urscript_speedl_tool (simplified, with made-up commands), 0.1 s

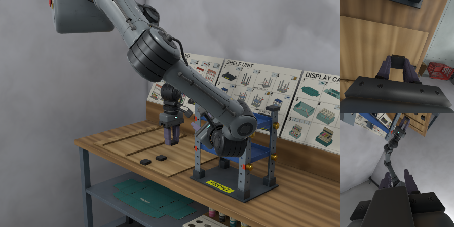R 90 414 1313, -30 0 96, -70 68 -22, 38. L 0 647 1778, 0 100 -2, -74 -1 -67, 34. Base. Camera 754, 0 28 96, 100 1 0

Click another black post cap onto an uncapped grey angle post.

right: speedl(in_tool([0.000, 0.000, 0.000, 0.00, 0.00, 0.00]), a=5)
right: rq_move(153)
left: speedl(in_tool([0.063, -0.078, -0.238, -0.15, 0.10, 0.09]), a=5)
left: rq_move(255)
set_base([0.000, 0.000, 0.00])
